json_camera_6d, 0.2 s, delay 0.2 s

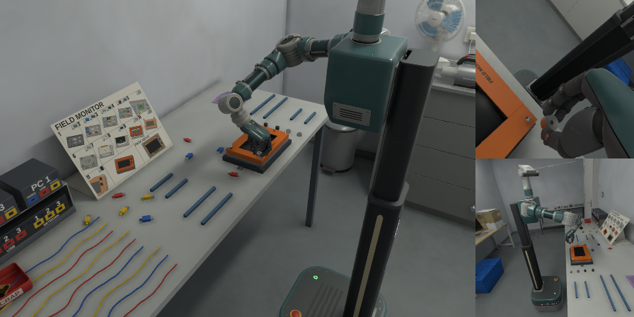R 81 -25 1483, 1 83 56, 97 13 -21, 12, tips 14 32 124, 24 59 125, 6 59 125, -10 43 56, -22 42 51. Base. Camera 1715, -2 -82 -57
{"arm": {"position": [0.081, -0.025, 1.483], "rotation": [0.242, -0.541, 0.805, 0.970, 0.127, -0.206], "gripper": 0.012, "thumb": [0.014, 0.032, 0.124], "index": [0.024, 0.059, 0.125], "middle": [0.006, 0.059, 0.125], "ring": [-0.010, 0.043, 0.056], "little": [-0.022, 0.042, 0.051]}, "base": [0.000, 0.000, 0.000]}

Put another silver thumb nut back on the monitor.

{"arm": {"position": [0.087, -0.024, 1.504], "rotation": [-0.230, -0.548, 0.804, 0.973, -0.142, 0.181], "gripper": 0.000, "thumb": [0.016, 0.047, 0.119], "index": [0.022, 0.049, 0.121], "middle": [0.006, 0.052, 0.122], "ring": [-0.010, 0.043, 0.055], "little": [-0.021, 0.041, 0.051]}, "base": [0.000, 0.000, 0.000]}
